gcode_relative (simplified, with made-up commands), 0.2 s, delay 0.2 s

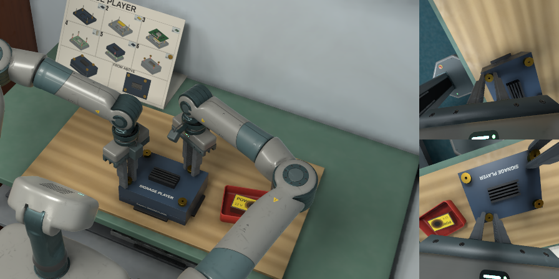R 616 -54 894, 0 0 -100, 41 91 0, 22. L 499 85 893, 0 0 -100, 97 -25 0, 24. Base. Camera -455 -482 2214, 65 23 -72, 40 -91 7

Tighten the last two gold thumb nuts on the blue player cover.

T1 G91 G1 X0.0 Y0.0 Z0.5 A0.0 B0.0 C-24.3 S12.7
T2 G91 G1 X0.0 Y0.0 Z0.0 A0.0 B0.0 C-22.8 S12.6
